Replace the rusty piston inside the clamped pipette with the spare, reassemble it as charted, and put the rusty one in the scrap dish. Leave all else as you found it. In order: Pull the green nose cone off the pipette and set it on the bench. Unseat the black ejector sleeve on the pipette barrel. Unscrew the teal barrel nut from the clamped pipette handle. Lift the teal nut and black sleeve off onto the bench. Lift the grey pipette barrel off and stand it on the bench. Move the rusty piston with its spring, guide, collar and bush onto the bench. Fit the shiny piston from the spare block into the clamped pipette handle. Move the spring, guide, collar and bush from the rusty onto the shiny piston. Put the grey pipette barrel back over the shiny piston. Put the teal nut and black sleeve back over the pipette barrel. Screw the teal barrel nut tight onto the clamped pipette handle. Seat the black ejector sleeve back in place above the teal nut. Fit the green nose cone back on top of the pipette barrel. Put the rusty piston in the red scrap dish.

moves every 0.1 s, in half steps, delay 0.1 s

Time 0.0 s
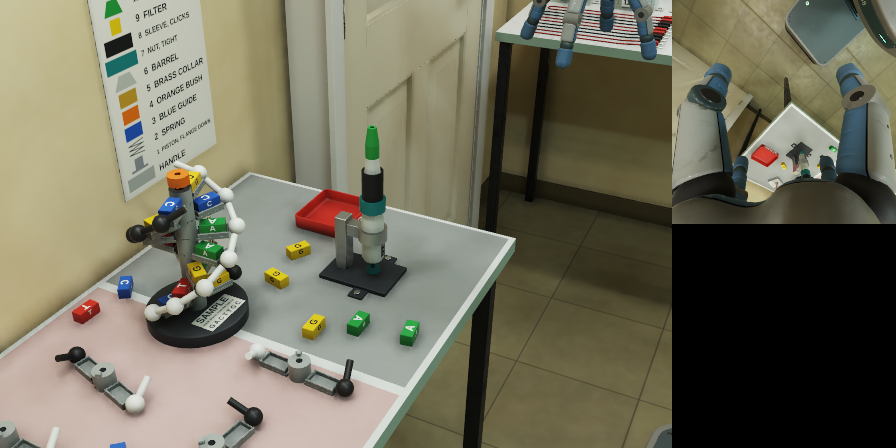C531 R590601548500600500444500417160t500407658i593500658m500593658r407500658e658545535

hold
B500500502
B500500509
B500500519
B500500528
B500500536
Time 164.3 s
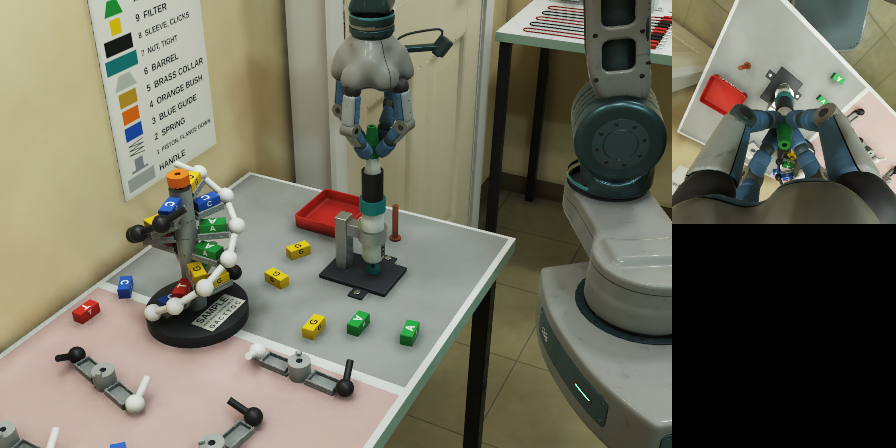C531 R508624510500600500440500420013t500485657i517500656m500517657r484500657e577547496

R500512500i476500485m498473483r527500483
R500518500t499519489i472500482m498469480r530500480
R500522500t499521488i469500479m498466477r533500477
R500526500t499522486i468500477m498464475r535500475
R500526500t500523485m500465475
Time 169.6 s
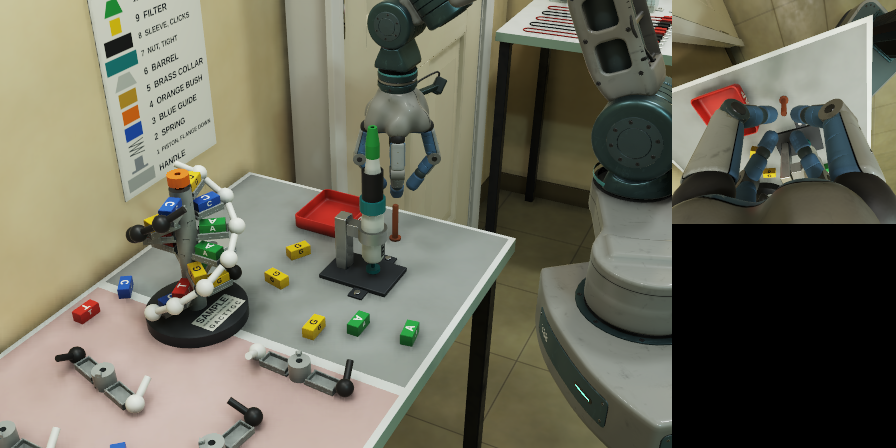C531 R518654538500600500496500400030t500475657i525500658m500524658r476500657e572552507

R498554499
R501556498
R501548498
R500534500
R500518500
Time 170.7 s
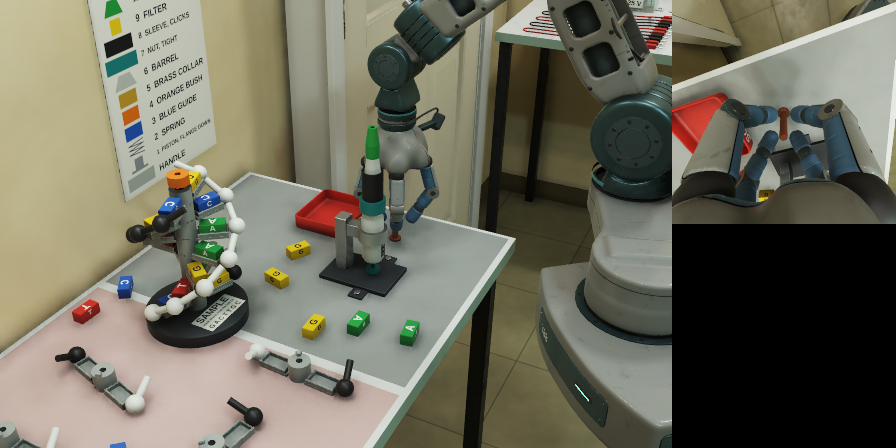C531 R518669538500600500496500400028t500476657i524500658m500524658r476500657e565556511

Rt500505500i494500500m500495500r505500500
Rt500505500i495500500m500495500
Rt500505500i494500500m500495500r505500500
Rt500505500i494500500m500495500r505500500
Rt500505500i494500500m500495500r505500500
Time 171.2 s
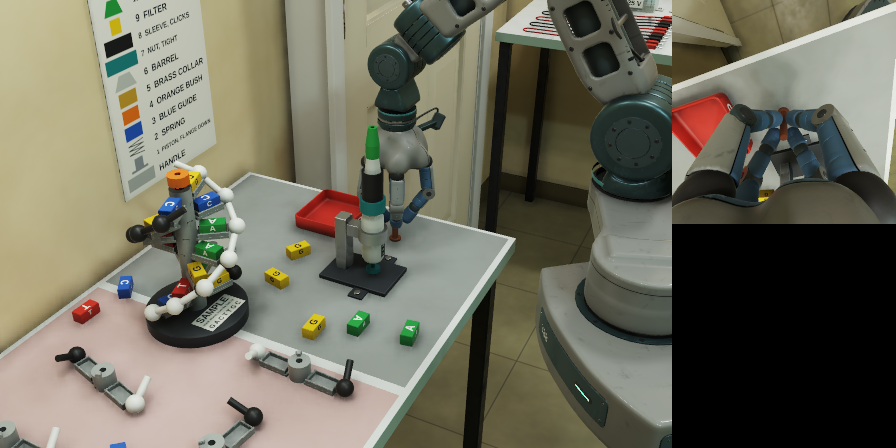C531 R518669538500600500496500400012t500485657i516500658m500516658r483500657e565556511

Rt500505500i494500500m500494500r505500500
Rt500501499i498500499m500498499r501500499
Rt500505497i492500495m500491495r508500496
Rt500510494i485500491m500485491r514500492
Rt500512493i481500488m500481488r518500489
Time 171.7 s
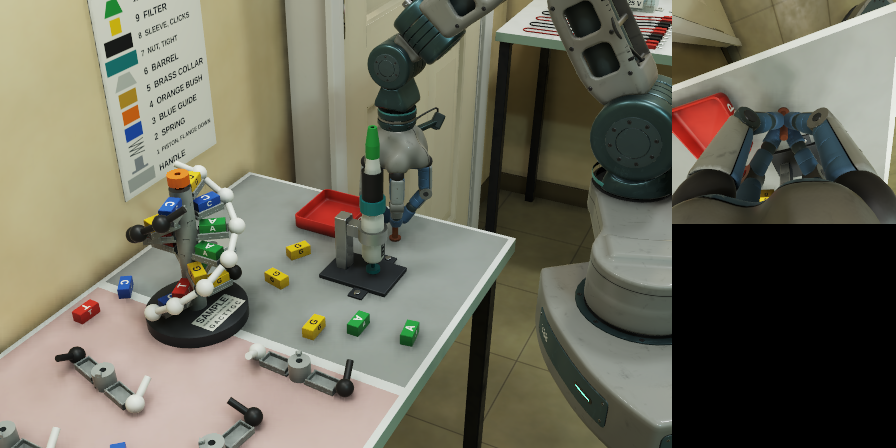C531 R518669538500600500496500400006t500488658i511500658m500513658r487500657e565556511

Ri482500489
R498488499500502500500m500482489r517500490
R497466501500508500500
R487448508500518500500
R472438520500528500500
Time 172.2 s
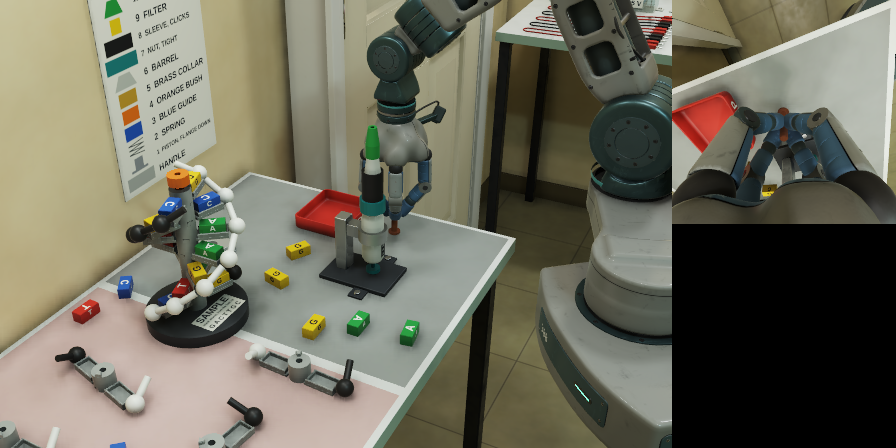C531 R518665538500600500492500400004t500489657i511500657m500512657r488500657e566555510

R452446533500538500500
R432464546500544500500
R420486555500546500500e436534535
R418502556500544500500
R436516546500538500500
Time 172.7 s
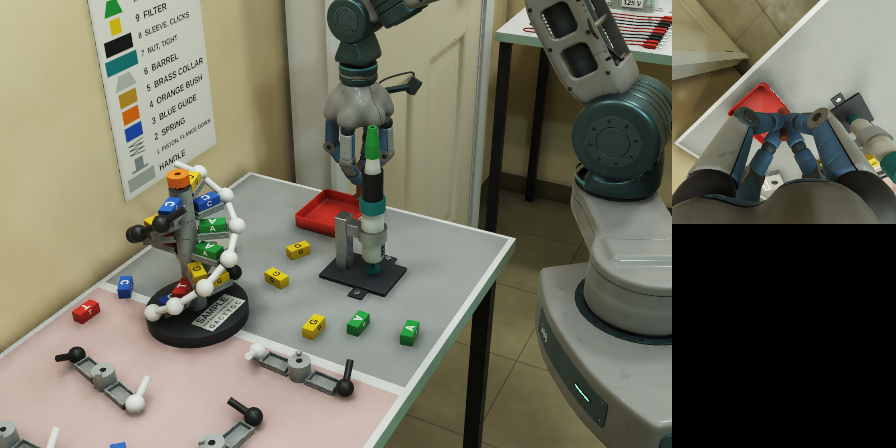C531 R502655549500600500456500410004t500489657i511500657m500512657r488500657e559557513

R457526529500528500500
R480524513502516501500
R495512504502506501500
hold
R500500500
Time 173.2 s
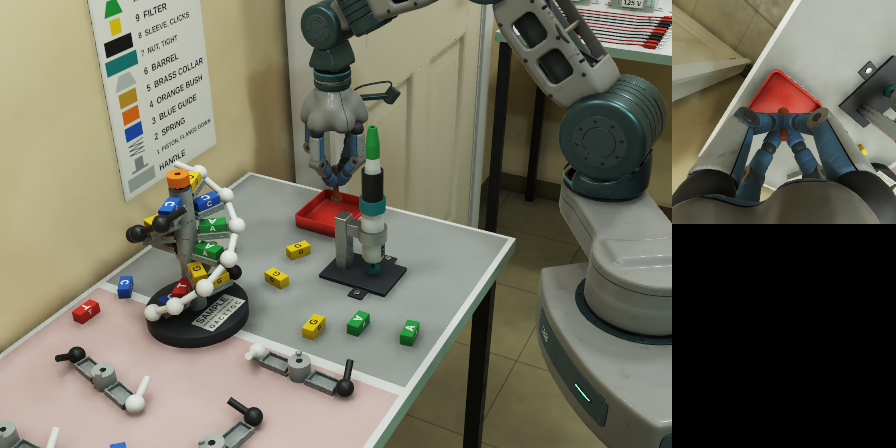C531 R494659555500600499440500420004t500489657i511500657m500512657r488500657e548564519

hold
R500506500
R500518500
R500528500
R500532500
R498530499
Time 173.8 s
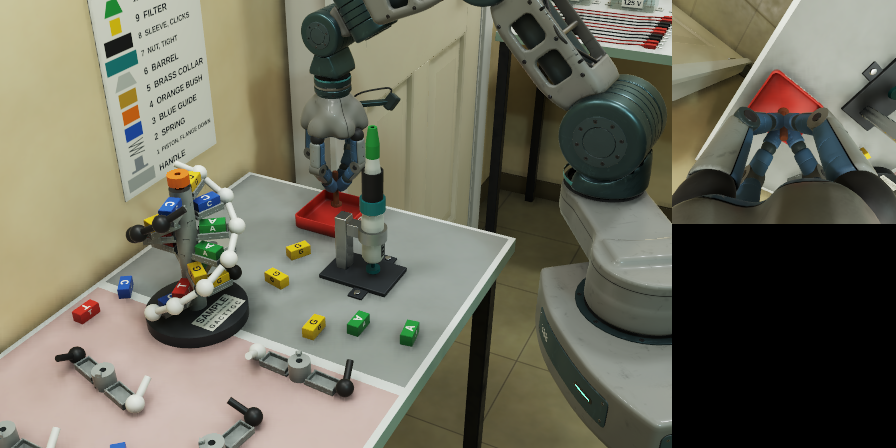C531 R494663555500600500441500420004t500489657i511500657m500512657r488500657e547565519

R501524498
R500516500
hold
hold
hold
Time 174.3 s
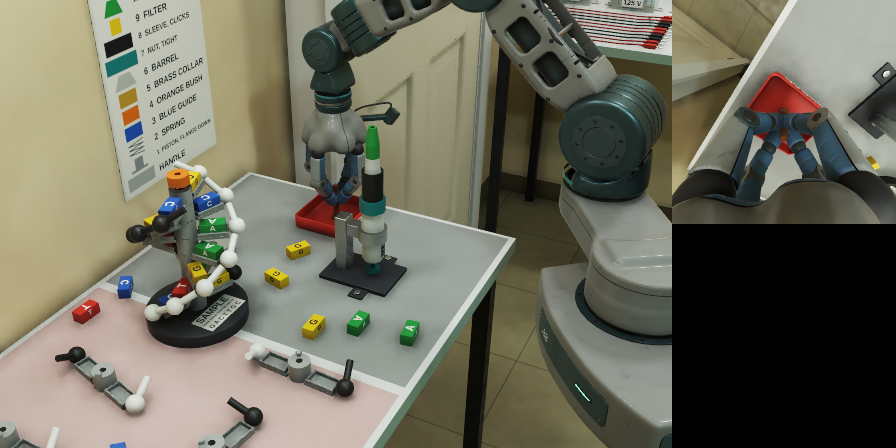C531 R494668555500600500441500420004t500489657i511500657m500512657r488500657e546567520

Rt500508496i487500493m500486492r513500493
Rt500503499i496500498m500495498r504500498
R501498498t500499500i501500500m500501500r499500500
Rt500497500i503500500m500503500r497500500
R500500500t500495499i505500499m500505499r495500499
